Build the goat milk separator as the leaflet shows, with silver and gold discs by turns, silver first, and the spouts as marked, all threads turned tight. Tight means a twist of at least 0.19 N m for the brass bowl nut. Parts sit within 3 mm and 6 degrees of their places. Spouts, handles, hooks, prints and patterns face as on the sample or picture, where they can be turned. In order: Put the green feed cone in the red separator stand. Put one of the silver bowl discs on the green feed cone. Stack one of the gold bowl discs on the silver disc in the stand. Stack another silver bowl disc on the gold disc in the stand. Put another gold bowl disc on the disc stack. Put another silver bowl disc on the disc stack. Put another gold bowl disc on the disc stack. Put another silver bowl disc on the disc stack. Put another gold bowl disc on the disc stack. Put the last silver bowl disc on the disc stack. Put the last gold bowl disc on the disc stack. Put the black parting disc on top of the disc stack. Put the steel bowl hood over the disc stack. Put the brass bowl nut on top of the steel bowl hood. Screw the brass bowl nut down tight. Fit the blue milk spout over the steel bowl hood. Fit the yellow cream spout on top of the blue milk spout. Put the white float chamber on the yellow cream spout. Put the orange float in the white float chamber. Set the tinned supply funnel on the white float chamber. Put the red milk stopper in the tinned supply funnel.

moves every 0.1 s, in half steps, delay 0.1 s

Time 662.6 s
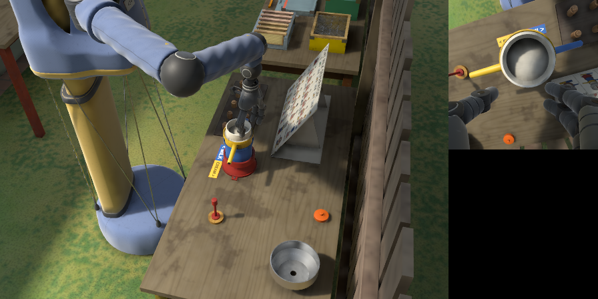C545 R516819592497600497555504583074t500448676i515544678m485544678e466693510

R578544434491488502500t500512500i500496500m500496500
R574548433491486502500t500501500i500497500m500497500
R574548433491486502500t500503499i500493499m500493499
R575550431492486500500t500501500i500499500m500499500e530518527
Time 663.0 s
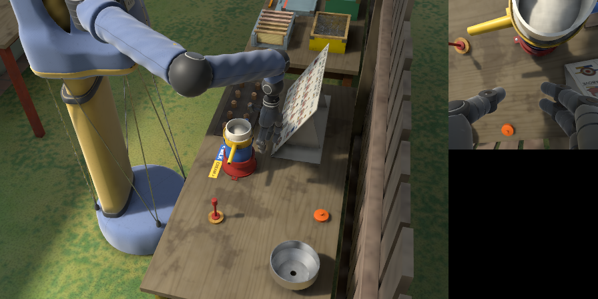C545 R535830575494599491546511588057t500458676i515537678m485537678e472697515

R578550434492486500500t500508499i500497499m500497499
R576548434492486500500t500503500i500503500m500502500
R578548436492488500500i500502500
R576552434491488502500t500499501
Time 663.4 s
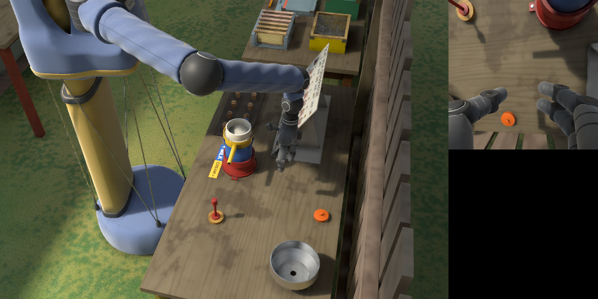C545 R551841560493599486537515592050t500463676i515535678m485535678e480702522

R576552434492486500500e548534553
R576554436490486499500
R574552435490486499500
R571556439490486499500
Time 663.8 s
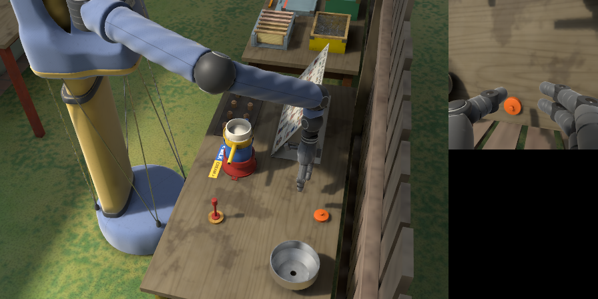C545 R565851547493598481529520594052t500462677i515536678m485536678e487706530

R563554443492488498500
R554554455492488498500e528574555
R535544470492492498500e519570545
R519530484494494498500
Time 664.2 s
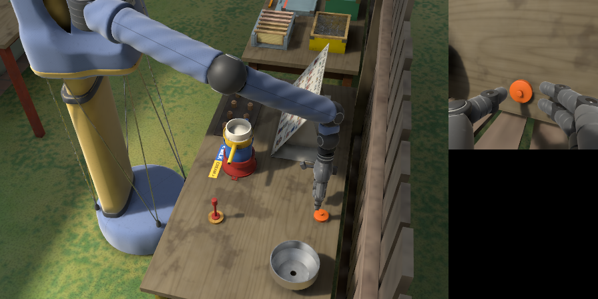C545 R580865534494597476520525595052t500462677i515536678m485536678e495722544

R508512494
hold
hold
R499496502
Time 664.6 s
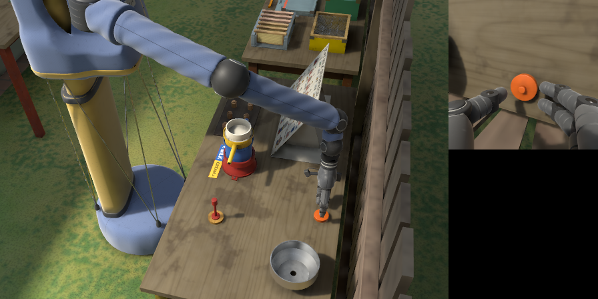C545 R582868533494596474518527595052t500462677i515536678m485536678e496724545

hold
hold
hold
hold
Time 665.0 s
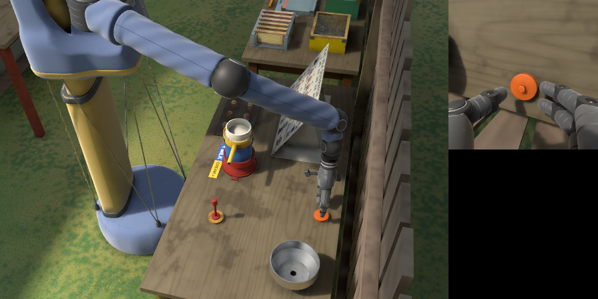C545 R582868533495596474518527595052t500462677i515536678m485536678e496724545

hold
R498494501
hold
R498496501
hold
R498498501t500505500i500496500m500496500
R497506503
R497516503t500505500i500495500m500496500
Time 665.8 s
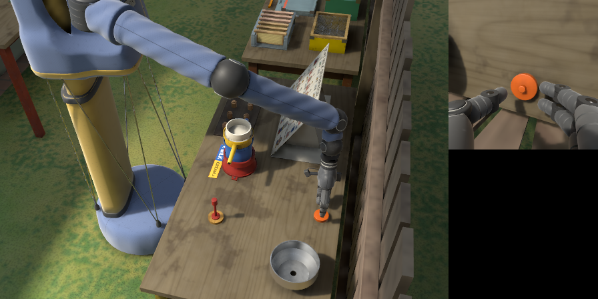C545 R582869532495596474518527595048t500464677i515535678m485535678e496724546

R497524503t500505500i500496500m500496500
R497524503t500505500i500496500m500496500
R495520503t500505500i500496500m500496500
R498512501t500505500i500496500m500496500
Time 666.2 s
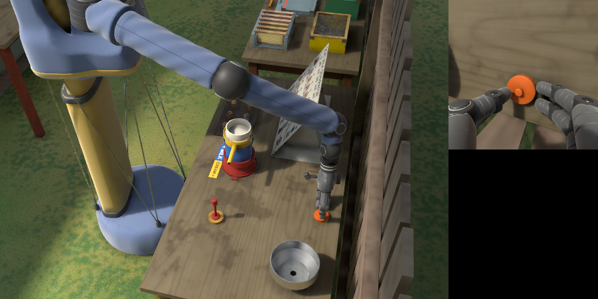C545 R582874533495596474518527595037t500470677i515530678m485530678e496729548

Rt500505500i500496500m500496500
R497498503t500505500i500496500m500496500
Rt500506499i500501500m500496500
Rt500503499i500499500m500499500
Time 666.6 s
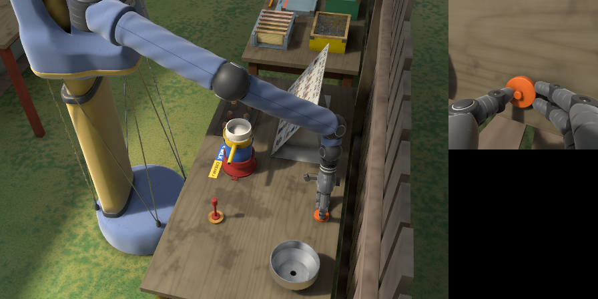C545 R582875533495596473518527595032t500473677i515527678m485527678e497729548

Rt500506498i500496499m500497499
Rt500509497i500492498m500494498
hold
Rt500509497i500492498m500493498
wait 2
R498488501
R495472503502500499500
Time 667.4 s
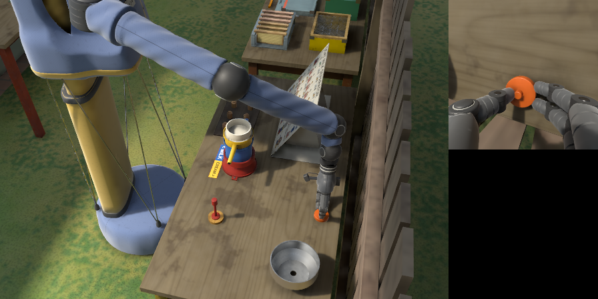C545 R582875533495596473518527594029t500475676i515527678m485526678e497729548

R495444505504500499500
R490422506504500499500
R484406512506500500500e485440463
R476398518509500498500e478432452
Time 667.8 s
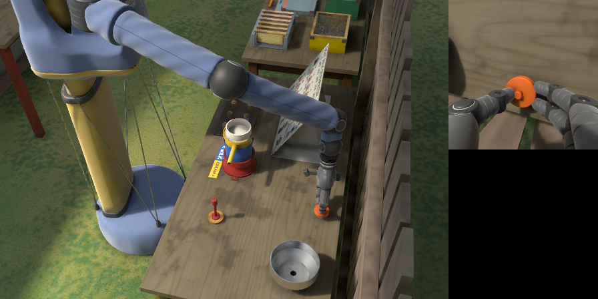C545 R581864534496597476518525595029t500475676i515527678m485526678e493718539

R468396526509500498500
R460402533508502500500
R451408543508502500500
R445414549510500501500
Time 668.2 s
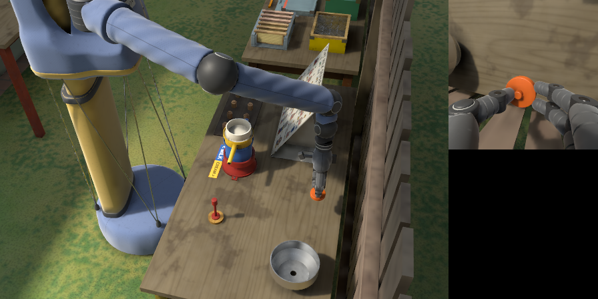C545 R574843539497598481519519596029t500475676i515527678m485526678e484704527

R438424553510500501500
R432432560508500500500e463462463
R426440565508500502500
R424446566510500503500
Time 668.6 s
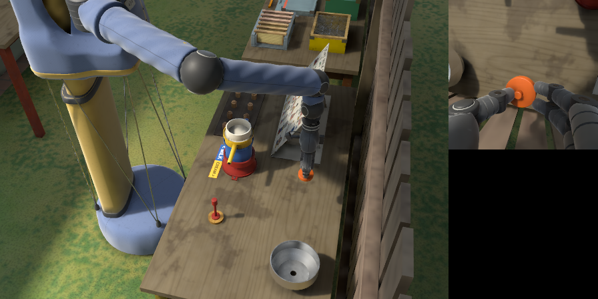C545 R561828550499599487519513597029t500475676i515527678m485526678e474695517

R421456568510502501500
R421460570508502500500
R418466571508500500500e471492478
R417470575510500501500e471492478
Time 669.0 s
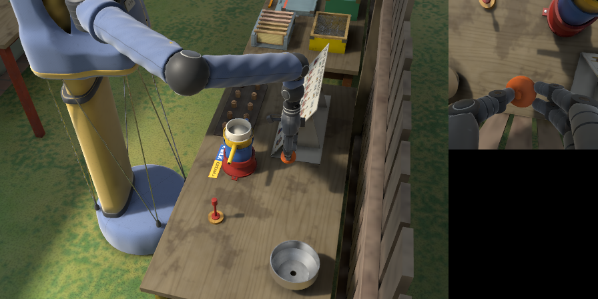C545 R546820564500600492519508598029t500475676i515527678m485526678e466692510

R415472574510500501500
R415474574510500501500
R414480572510500501500
R415482574508500500500e481504486
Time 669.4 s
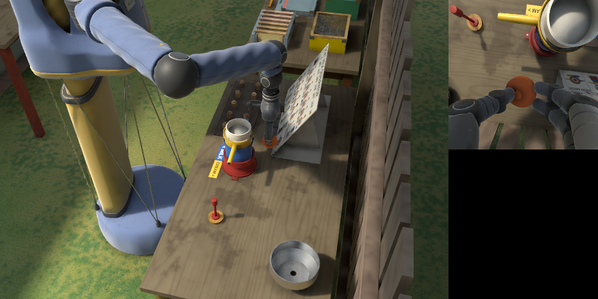C545 R531815577501600497519502598029t500475676i515527678m485526678e461691506

R415488574508500502500e488500491
R415494574510500503500
R423506568510500501500
R435522557508500500500
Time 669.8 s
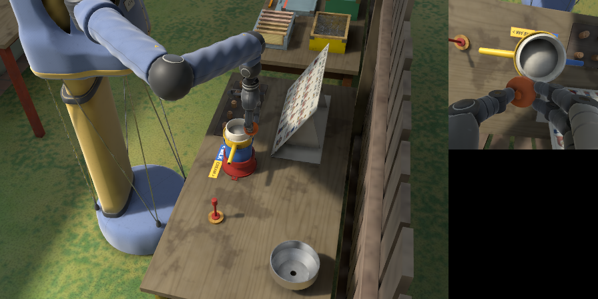C545 R512812594501600504519496598029t500475676i515527678m485526678e458692504

R454532539
R472536526504500501500
R488528515
R494518507
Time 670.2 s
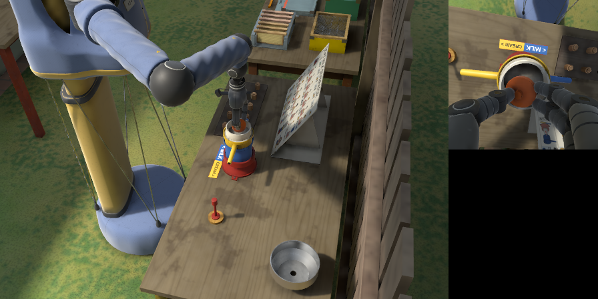C545 R504818601502600507519493598029t500475676i515527678m485526678e459697504

R497508503
Re491498493
hold
R498496501
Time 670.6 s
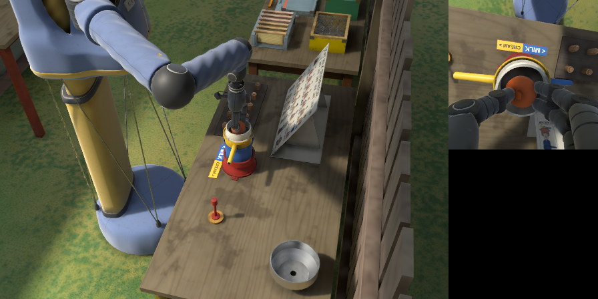C545 R503821601501600507519492598029t500475676i515527678m485526678e459698505

hold
R499502502
R499506504
R497508503
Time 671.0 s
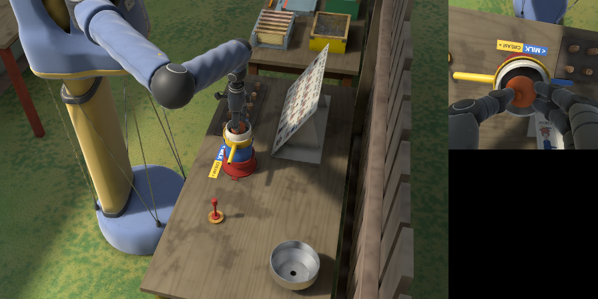C545 R504822601501600507519493598029t500475676i515527678m485526678e459698504

R497508503
R498506501
R498504501
hold
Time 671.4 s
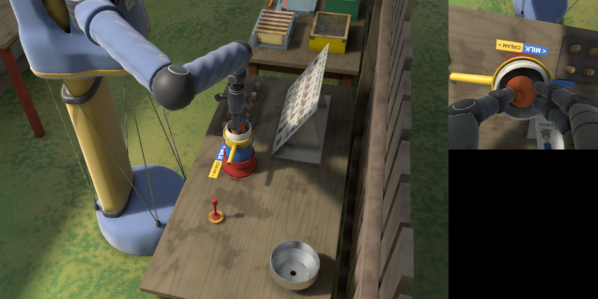C545 R504824601501600507519493598029t500475676i515527678m485526678e459700505

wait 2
Rt500504499i500496499m500497499
R499494504t500499500i500499500m500499500
R499492504t500498500i500502500m500502500
R498492501t500498500i500503500m500503500
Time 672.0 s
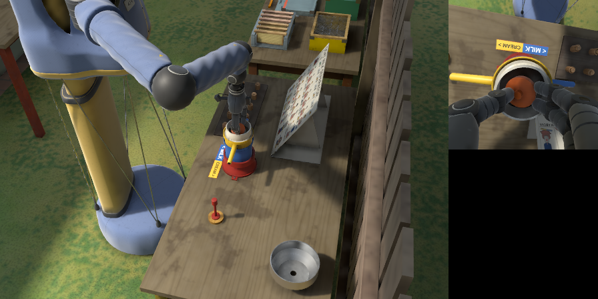C545 R504824601501600507519493598031t500473677i515527678m485526678e460700505

R498492501
Rt500498500i500501500m500501500
R497494503t500498500
Rt500498500
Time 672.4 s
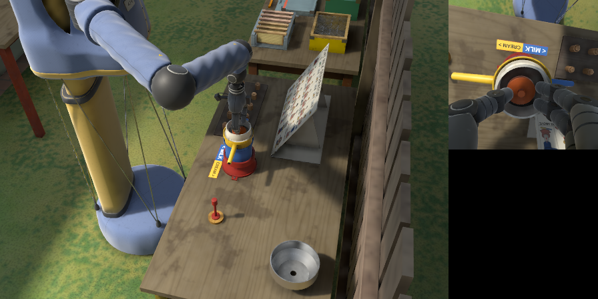C545 R503823601501600507519493598035t500471677i515529678m485529678e459699505

hold
hold
R503498503491500502500t500505500i500495500m500496500
R508500502485500502500e542486530
R510504503487500501500t500505500i500495500m500496500
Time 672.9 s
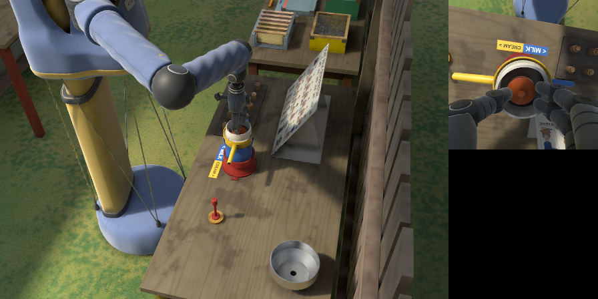C545 R504823601501600504519496598033t500472677i515527678m485527678e464698508

R509506498494500500500t500505500i500495500m500496500
R505506497t500505500i500495500m500496500
R502506499t500505500i500495500m500496500
Rt500505500i500495500m500496500
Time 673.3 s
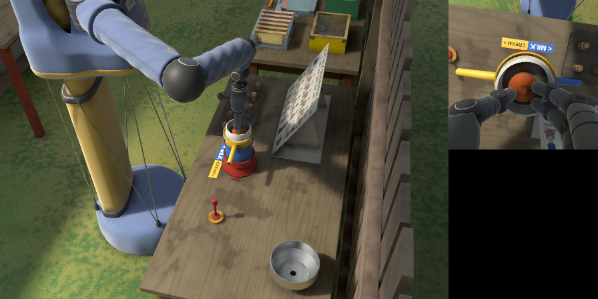C545 R506825600500600500519500598021t500478677i515521678m485522678e466698510

Rt500505500i500495500m500496500
Rt500505500i500495500m500496500
R499498502t500505500i500495500m500496500
Rt500505500i500495500m500496500
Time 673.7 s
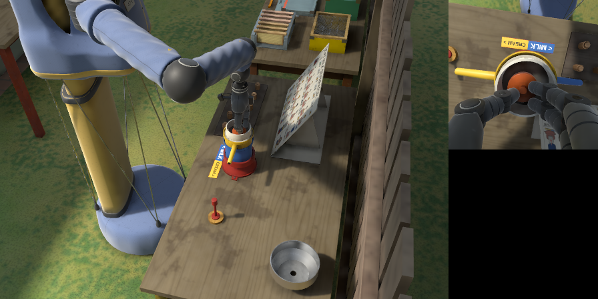C545 R506825601500600500519500598011t500484677i515516678m485518678e466698510

Rt500500499i500495500m500496500
Rt500499500i500500501m500496500
Ri500501500m500496501
Ri500501500m500496500
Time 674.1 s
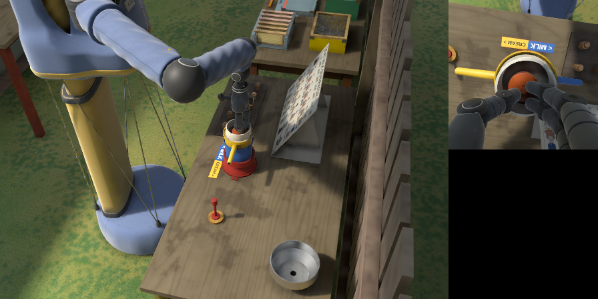C545 R506825600500600500519500598006t500484677i515513678m485513678e466698510

R496500505m500495500
R495500509t500502499i500499500m500499499
R493500511t500503499m500499500
Ri500498500
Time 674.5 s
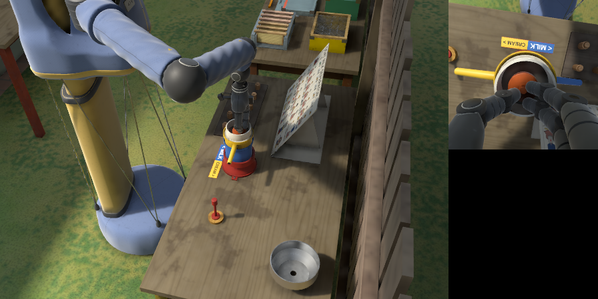C545 R506825601500600500519500598004t500485677i515513678m485510678e467698510

hold
R497500503
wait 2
R497500503
R496500505
hold
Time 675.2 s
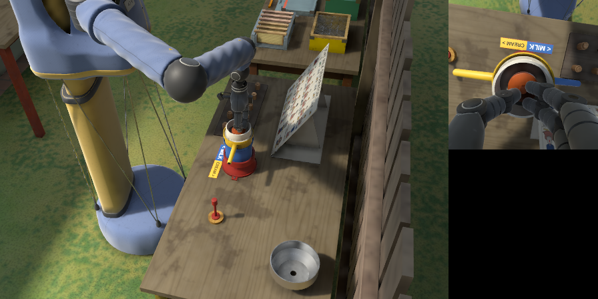C545 R505825602500600500519500598004t500485677i515513678m485510678e467698511

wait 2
R498498501t500501500i500499500
Rt500499500i500499500
Rt500498500i500502500m500502500
R497496503t500497500i500503500m500503500
R497486503t500496500i500505500m500505500
R498476501t500492500i500508500m500511500
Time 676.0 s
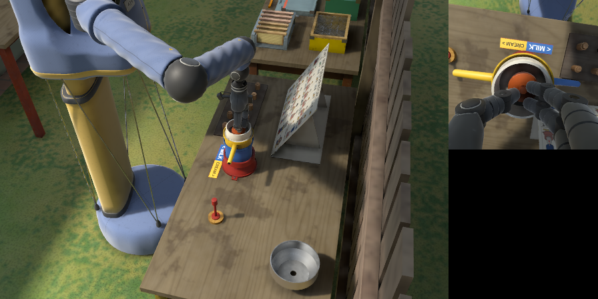C545 R505824602500600500519500598009t500482677i515515678m485512678e467698511

R499468502t500485500i500515500m500518500
R499468502t500479500i500522500m500524500
R499478504t500482500i500520500m500521500
R497490503i500513500
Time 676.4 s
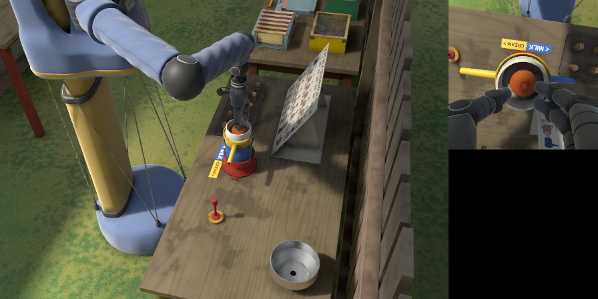C545 R505819602500600500519500598044t500465677i515531678m485531678e466696510

hold
hold
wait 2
Rt500496501i500504501m500504501
Rt500476502i500524502m500524502
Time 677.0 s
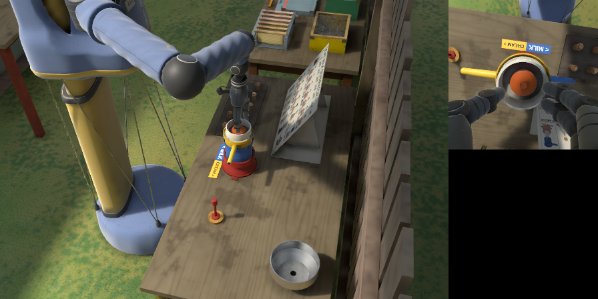C545 R505819602500600500519500598061t500457677i515541678m485541678e466695510

Rt500450496i500549496m500548496
Rt500436484i500561489m500561489
Rt500447479i500550484m500550484
Rt500468483i500536483m500536483
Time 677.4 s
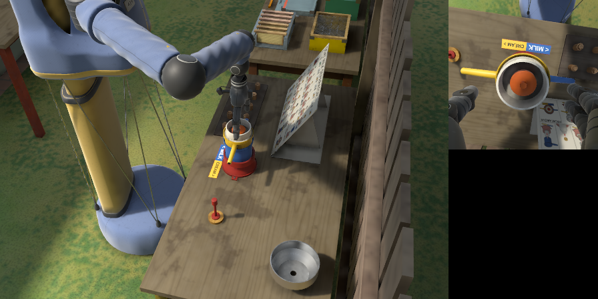C545 R505819602500600500519500598152t500395667i515600672m485600672e466695510

Rt500486490
hold
Rt500498498
Rt500499498i500501499
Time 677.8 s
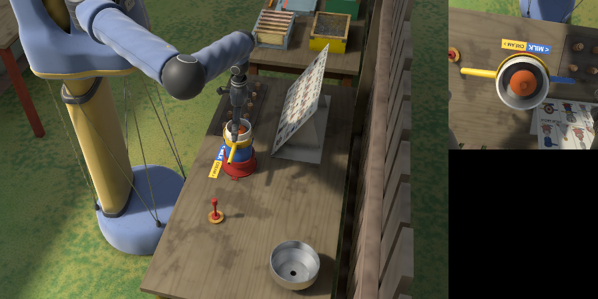C545 R505819602500600500519500598152t500382657i515618661m485618661e466695510

R501492498t500513511i500491505m500491505
R502484492i500487508m500487508
R507478475e474484480
R514482450t500502501i500496502m500496502
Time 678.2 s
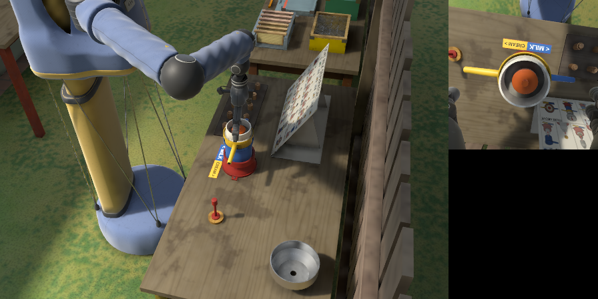C545 R506817600500600500519500598152t500392666i515610666m485609666e465694509

R523492425t500504502
R527504408t500501501i500497502m500497502
R529510400t500502501i500498501m500498501e437508458
R532516399e445506466
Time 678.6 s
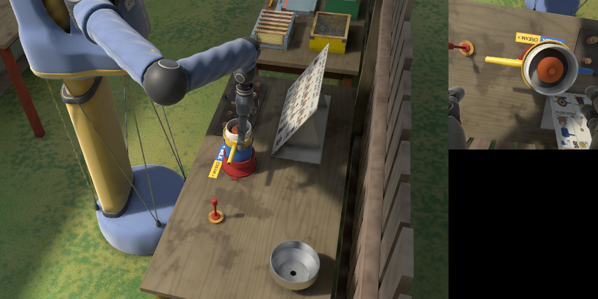C545 R511816584500600500519500598152t500395668i515606668m485606668e455693502

R534518399t500501501i500499501e452508472
R532518399e455514475
R530516398e457510476
R529520400m500500501e467510483
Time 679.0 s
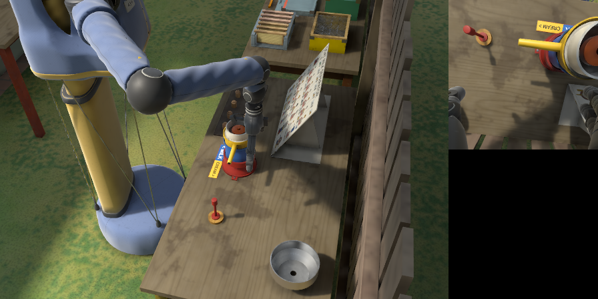C545 R519821559500600501519500598152t500396669i515605669m485605668e442695495

R532522399t500499499i500499501m500499502
R532522399
R530522398m500499501
R529522400e489510495
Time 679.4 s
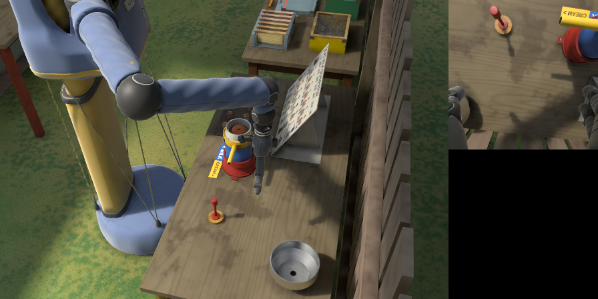C545 R526827538500600501519499598152t500395668i515604670m485604670e437697492

R531522401e498508499
R531520401e502508501
R529520400e509510505
R530522398
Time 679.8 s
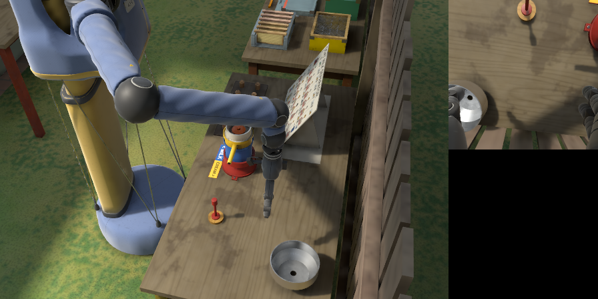C545 R532832516500600501519499598152t500395668i515604670m485604670e437699492

R532524399
R530526398
R533524401
R533526403498500499500e548520523
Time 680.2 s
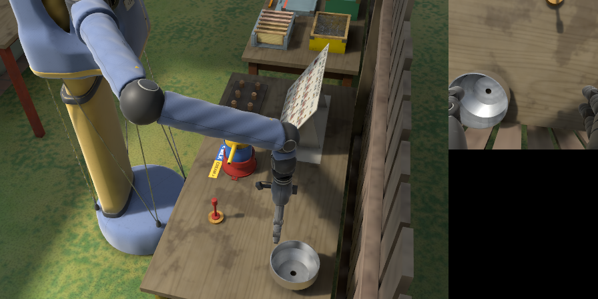C545 R539838494500600501519499598152t500395668i515604670m485604670e441702494

R531528403e554522529
R530528405
R528528414
R521532431
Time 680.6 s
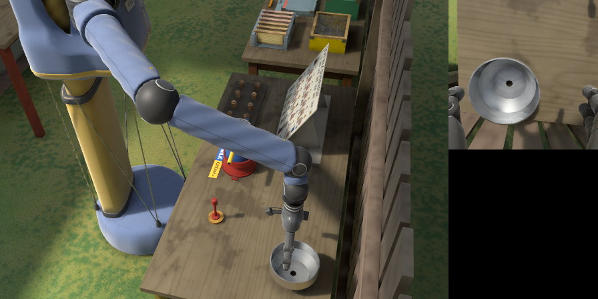C545 R546844474499600501519499598152t500395668i515604670m485604670e451707499

R515528452
R507520473
R503510490
hold
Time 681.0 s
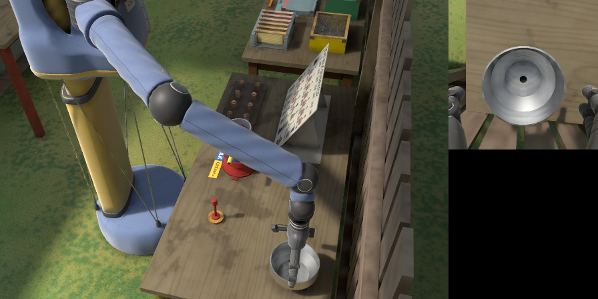C545 R548850466500600501519499598152t500395668i515604670m485604670e456712503

hold
hold
hold
R499508504t500504503i500494504m500494504
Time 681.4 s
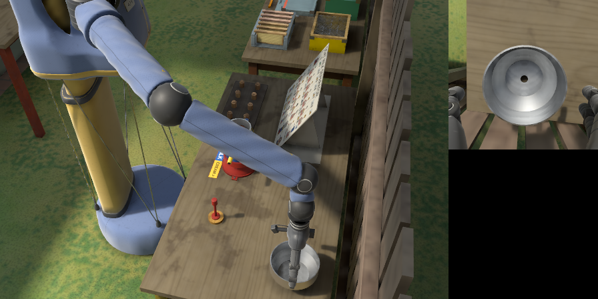C545 R548850466500600500519500598152t500395668i515604670m485604670e456712503

R500518506
R498524508t500504503m500494504
R498522506t500505503i500494503m500494503
R497518503t500505503i500495503m500494503
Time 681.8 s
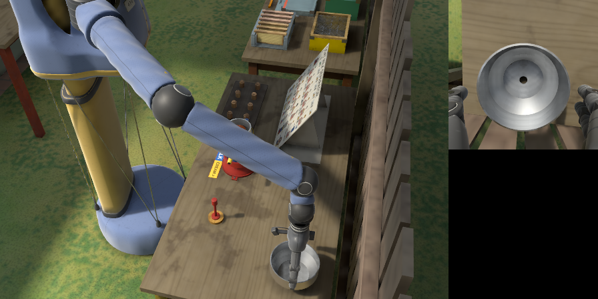C545 R548854467500600500519500598152t500399671i515598674m485598674e457714504

R497512503t500505503i500495503m500494503
R497504503i500496502
Rt500503502i500495502m500497502
Rt500503502i500495502m500497502
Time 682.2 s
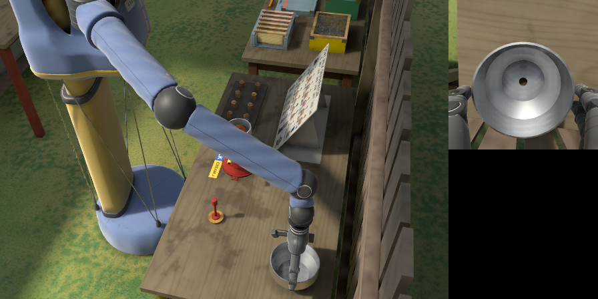C545 R549857467500600500519500598152t500404674i515592677m485592677e458716505

Rt500504502i500497501m500496501
Rt500501500m500499500
Rt500509503i500491503m500494502
Rt500518506i500484505m500487505
Rt500525508i500479506m500481506
hold
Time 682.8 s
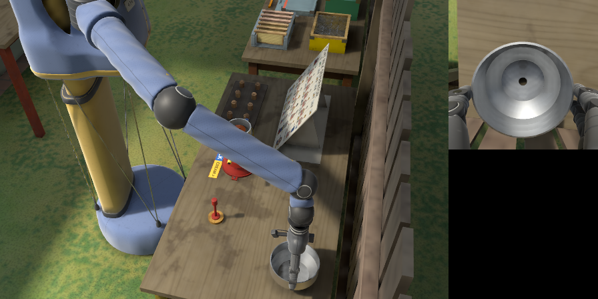C545 R549857467500600500519500598152t500407676i515589678m485589678e458716505

Rt500527509i500478505m500480506
R498494501
R497484503t500527508
R496468505
R494442515
R490420528499500502500e491458489
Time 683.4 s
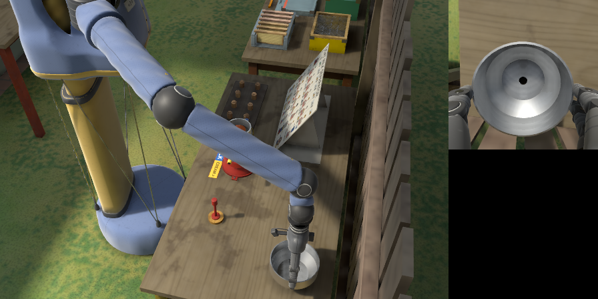C545 R548853467500600500519500598152t500407676i515588678m485589678e455712502

R483408545e482448483
R481406561501500504500
R476412574
R474422586
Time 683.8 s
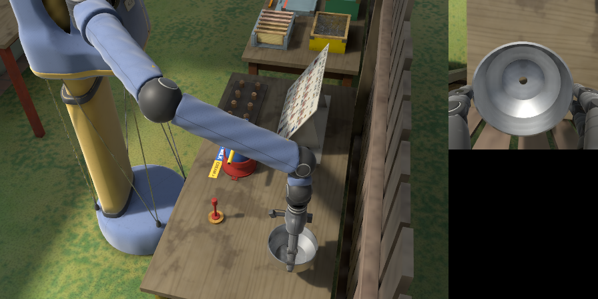C545 R546838475499600499519501598152t500407676i515588678m485589678e449703498

R468430595503500505500e475470487
R466436601e485472494
R467442605503500505500e487480494
R467446607e492482498
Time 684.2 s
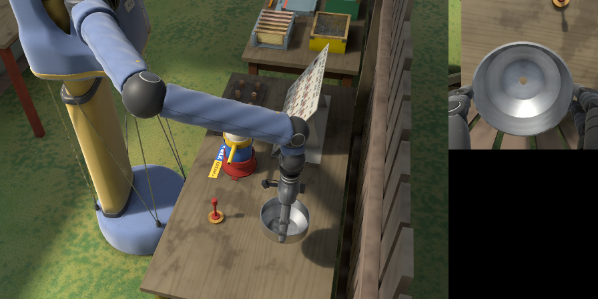C545 R539822496497600500519501598152t500407676i515588678m485589678e439694493

R464456608503500505500e494486498
R466454609
R466458609503500505500
R465462611
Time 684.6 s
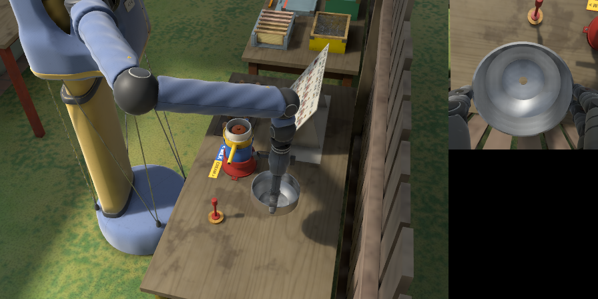C545 R533813518496600500519501598152t500407676i515588678m485589678e437691492

R465464613503500505500e516490509
R465466613e523472515
R464468615503500505500e528462518
R464466615e528470518
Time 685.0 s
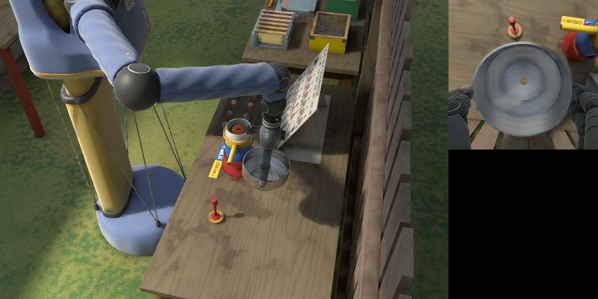C545 R527807537494600501519500598152t500407676i515588678m485589678e439687493

R465466613503500505500t500526508i500477506e532482519
R463470612e535484522
R465472613501500504500e543464531
R464472615e548460536
